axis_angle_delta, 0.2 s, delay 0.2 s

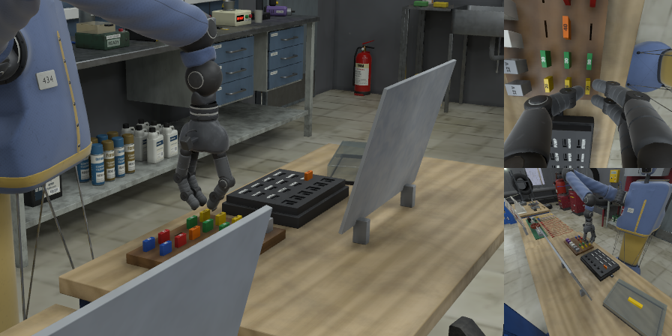R 607 -227 67, 0 0 -100, -96 26 0, 12, tips 0 -18 176, 15 16 178, -15 17 178. Base. Camera 1139 -1853 624, -25 93 -27, 97 26 1

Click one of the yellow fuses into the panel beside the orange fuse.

position: -0.1 -0.1 -1.7; rotation: -0.86 0.51 0.01 0.4; gripper: 1.2; thumb: 0.0 0.0 -0.1; index: 0.0 0.0 0.0; middle: 0.0 0.0 0.0
base: 0.0 0.0 -0.1
